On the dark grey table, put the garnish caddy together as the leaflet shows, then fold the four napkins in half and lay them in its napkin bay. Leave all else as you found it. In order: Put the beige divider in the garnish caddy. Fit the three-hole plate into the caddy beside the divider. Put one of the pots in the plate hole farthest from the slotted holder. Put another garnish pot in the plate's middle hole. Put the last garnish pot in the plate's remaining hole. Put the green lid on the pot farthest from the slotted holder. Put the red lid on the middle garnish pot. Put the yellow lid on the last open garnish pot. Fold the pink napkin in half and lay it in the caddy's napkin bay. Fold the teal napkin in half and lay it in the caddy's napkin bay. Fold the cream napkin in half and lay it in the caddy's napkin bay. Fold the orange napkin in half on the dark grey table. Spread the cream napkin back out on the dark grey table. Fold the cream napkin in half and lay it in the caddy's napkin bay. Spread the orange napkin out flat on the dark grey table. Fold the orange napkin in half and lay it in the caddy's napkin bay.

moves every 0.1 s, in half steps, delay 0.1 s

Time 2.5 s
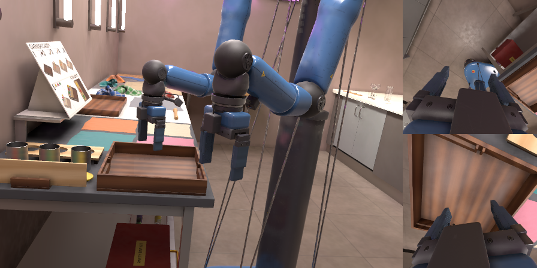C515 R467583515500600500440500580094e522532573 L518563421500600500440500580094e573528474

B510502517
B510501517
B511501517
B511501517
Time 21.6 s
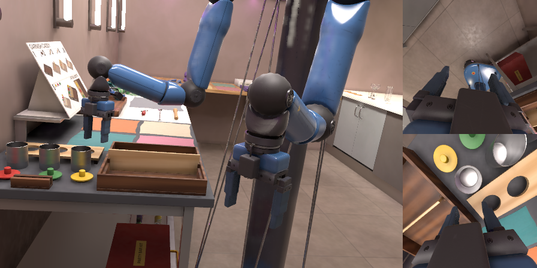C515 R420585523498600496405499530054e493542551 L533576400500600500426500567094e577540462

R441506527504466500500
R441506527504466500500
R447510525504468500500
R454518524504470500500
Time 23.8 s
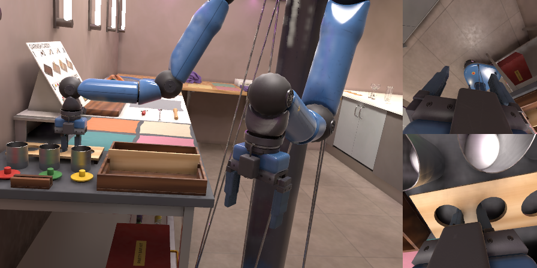C515 R399604533500600500401500489027e476537550 L533576400500600500426500567094e577540462

hold
hold
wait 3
R500486500
R500468500
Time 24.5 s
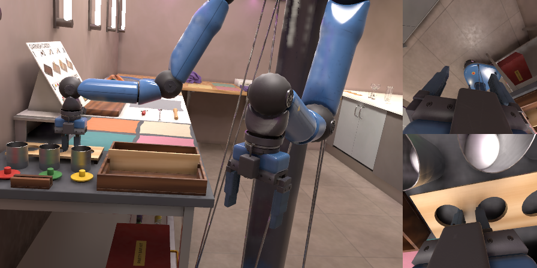C515 R399603533500600500401500489026e476537550 L533576400500600500426500567094e577540462

R502452499
R502442499
R505436497
R510436494
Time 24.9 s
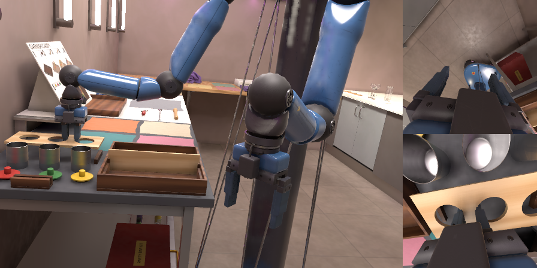C515 R399591533500600500401500489026e477537550 L533576400500600500426500567094e577540462

R524450485
R537466475
R546484467
R551494464
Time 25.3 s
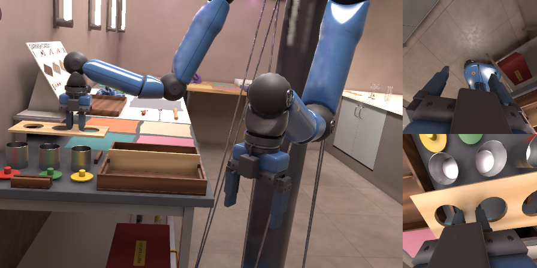C515 R407583528500600500401500489026e482539549 L533576400500600500426500567094e577540462

R554498462
R558498460
R561500458
R566500458
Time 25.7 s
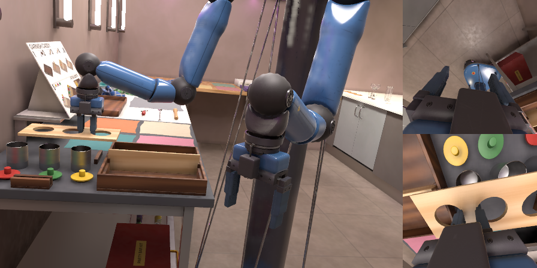C515 R419583518500600500401500489026e491542549 L533576400500600500426500567094e577540462

R570500457
R573498458
R580498458
R586500461
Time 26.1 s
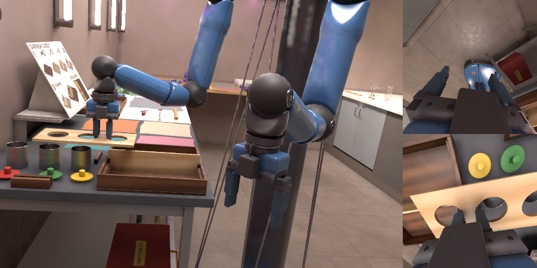C515 R436583509500600500401500489026e501544550 L533576400500600500426500567094e577540462

R590500466
R593500471
R593500476
R592500479
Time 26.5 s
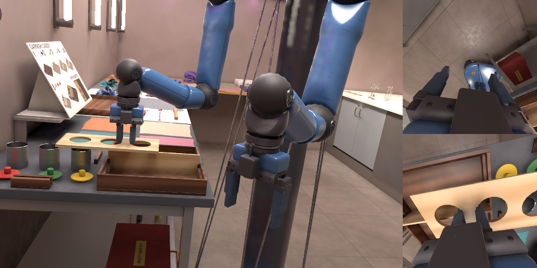C515 R456583502500600501401500489026e511545556 L533576400500600500426500567094e577540462

R593500480
R596500481
R595506482
R586516483
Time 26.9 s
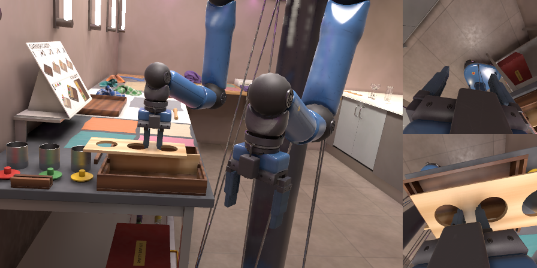C515 R477584498500600501401500489026e517545564 L533576400500600500426500567094e577540462

R558532488
R529546494
R510540496
R502526499
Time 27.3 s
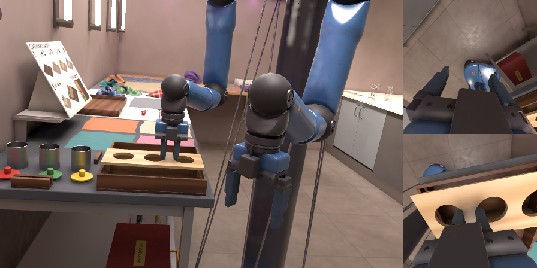C515 R486592496500600500401501489026e518544568 L533576400500600500426500567094e577540462

R500514500
R500508500
hold
hold
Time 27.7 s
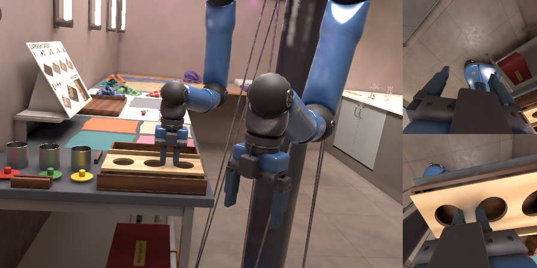C515 R486594496501600500401501489026e518544568 L533576400500600500426500567094e577540462

hold
R498500501
R500502500
hold
R502502499
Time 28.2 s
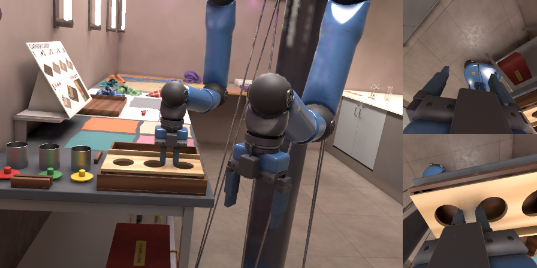C515 R486595496501600500401501489026e518544568 L533576400500600500426500567094e577540462

R500506500
R500508500
R501508502
R501508502
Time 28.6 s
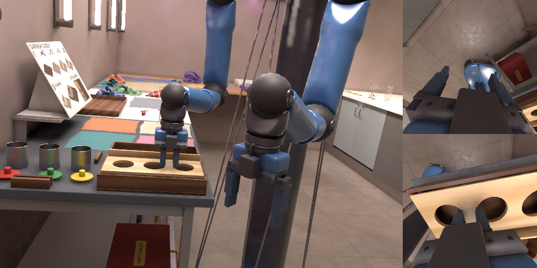C515 R486597496501600500401501489026e518544569 L533576400500600500426500567094e577540462

R500508500
R500508500
R500508500
R500510500
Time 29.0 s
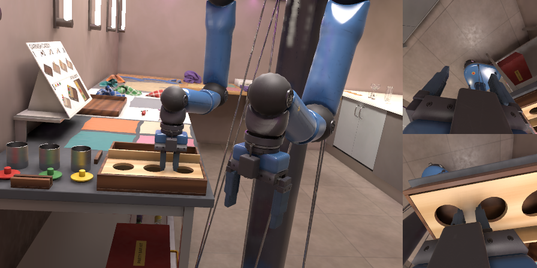C515 R486599496501600500401501489026e518544569 L533576400500600500426500567094e577540462

R500508500
R500506500
R501506502
R500498500
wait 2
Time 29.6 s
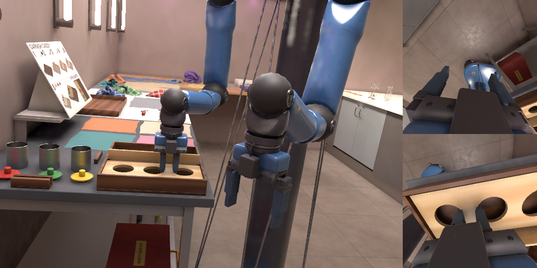C515 R486600496500600500401500489026e518544569 L533576400500600500426500567094e577540462

hold
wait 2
R500500500500500500540
R500500500501500502540
R501500502500500500540
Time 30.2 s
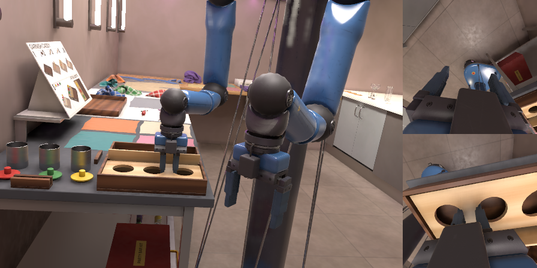C515 R486600496500600500401500489027e518544569 L533576400500600500426500567094e577540462

R501500502500500500540
R500500500500500500529
hold
hold
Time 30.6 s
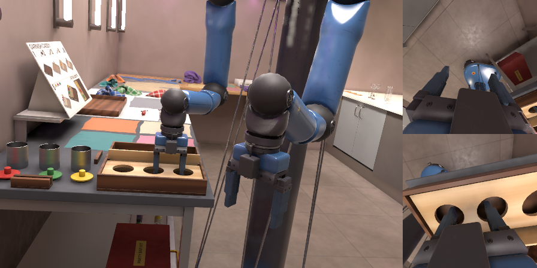C515 R486600496500600500401500489076e518544569 L533576400500600500426500567094e577540462

hold
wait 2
R500484500
R500466500
R498450501
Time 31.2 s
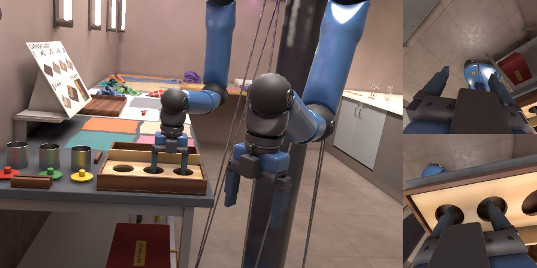C515 R486597496500600500401500489078e518544569 L533576400500600500426500567094e577540462

R491438501500502500500
R469444503498512501500
R445458503496522500500
R424476502494528501500
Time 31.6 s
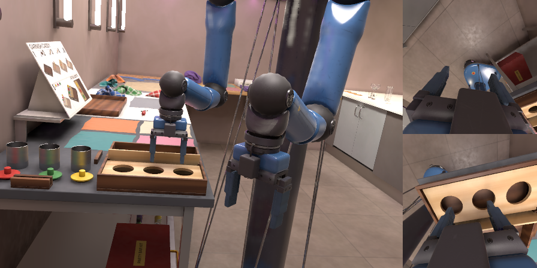C515 R481585496500600499400500496078e517544565 L533576400500600500426500567094e577540462

R413488504494530501500
R409492504494530501500
R409494504492532502500
R410494506492532502500
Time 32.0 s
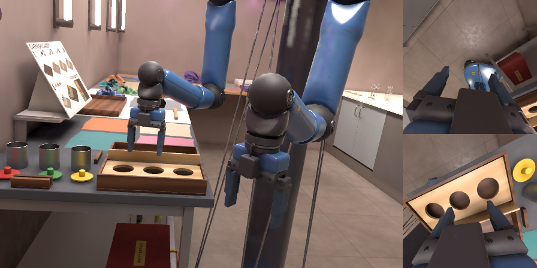C515 R462582497499600493402500519078e513545558 L533576400500600500426500567094e577540462

R409496509495532503500
R408496514495530503500
R407498517495528503500
R408500521495528503500
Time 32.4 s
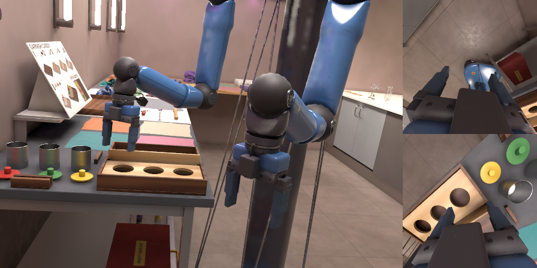C515 R441581500495599489409500541078e504544552 L533576400500600500426500567094e577540462

R408504526496526505500
R408510530496526505500
R416518528496526505500
R443536518498516504500
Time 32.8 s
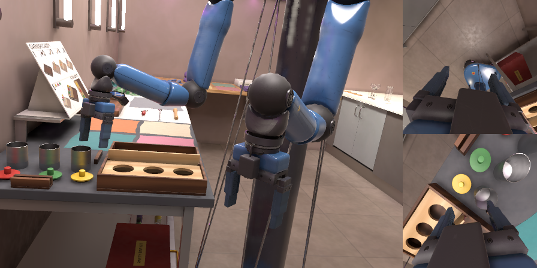C515 R421583506491599487419500559078e495542549 L533576400500600500426500567094e577540462

R473550509
R492544502
R498528501
R503518501
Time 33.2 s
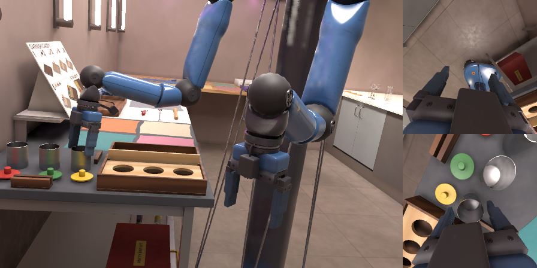C515 R415592507489599487422500563078e494542549 L533576400500600500426500567094e577540462

R503512501
R500506500
hold
hold
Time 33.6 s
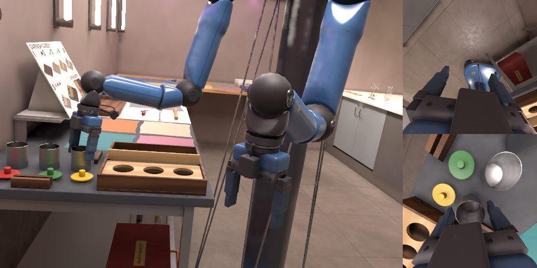C515 R415594507489598487422500563078e494542549 L533576400500600500426500567094e577540462

hold
R500500500500500500493
hold
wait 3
R500500500500500500493
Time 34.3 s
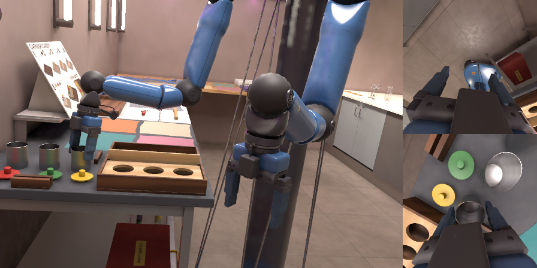C515 R415595507489598487422500563071e494542549 L533576400500600500426500567094e577540462

hold
R500498500500500500493
hold
R500498500500500500493
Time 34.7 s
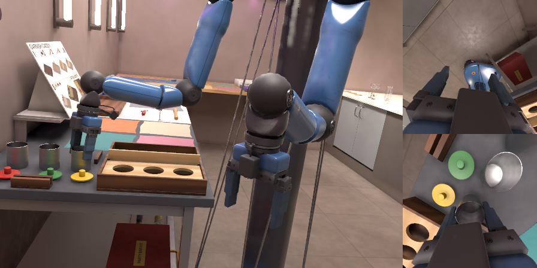C515 R415595507489598487422500563059e494542549 L533576400500600500426500567094e577540462

hold
hold
R501500502500500500504
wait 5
R502484499
R502468499
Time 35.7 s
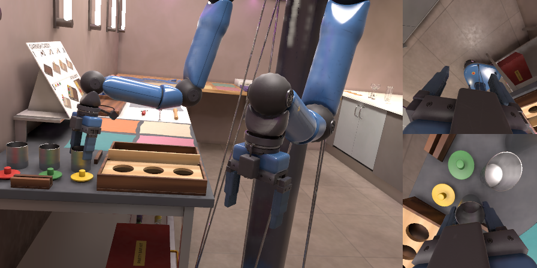C515 R415593507489599487422500563059e494542549 L533576400500600500426500567094e577540462

R500454500
R501444497
R506444487
R512452474
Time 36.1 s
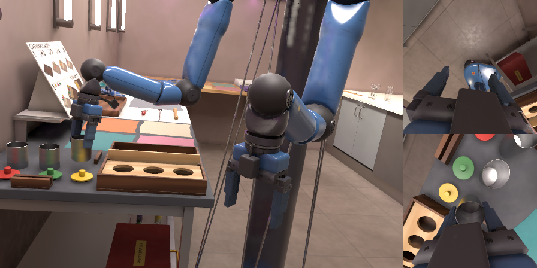C515 R416582506489598487422500563059e493542548 L533576400500600500426500567094e577540462

R522470459
R532486445
R548494440
R564498447
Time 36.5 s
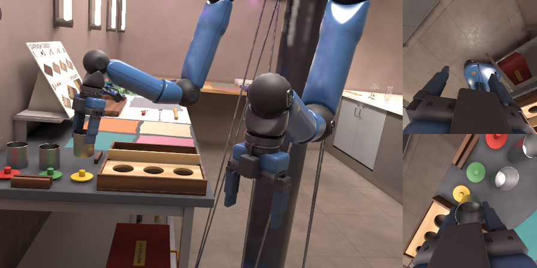C515 R423578495489599487422499563059e494542545 L533576400500600500426500567094e577540462

R582500469
R594500492
R597500506
R598500511
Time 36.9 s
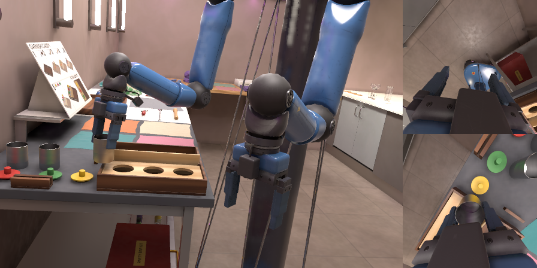C515 R442578491488598487422499563059e505544551 L533576400500600500426500567094e577540462

R596500512
R595500510
R597502509
R598502511
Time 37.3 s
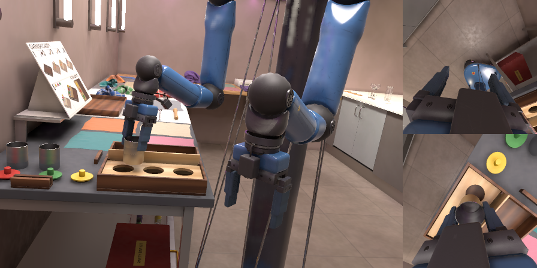C515 R464578493488598487422499563059e516545562 L533576400500600500426500567094e577540462

R596500512
R596500512
R595502510
R588502510
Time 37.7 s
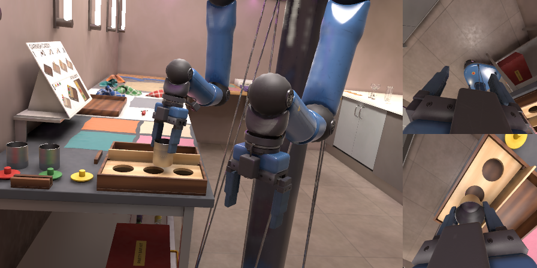C515 R485579496488598487422499563059e519543575 L533576400500600500426500567094e577540462

R567508506
R544516503
R523516503
R505510501
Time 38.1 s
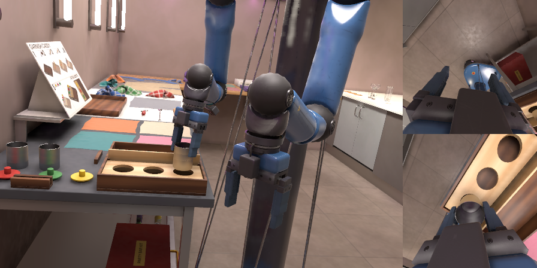C515 R496581497489598487422499563059e517542581 L533576400500600500426500567094e577540462

R500504500
hold
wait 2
R500500500
R500504500
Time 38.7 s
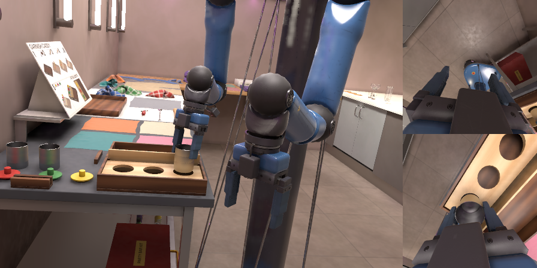C515 R496582497489599487422500563059e518542581 L533576400500600500426500567094e577540462

R500506500
R500508500
R500508500
R501510502
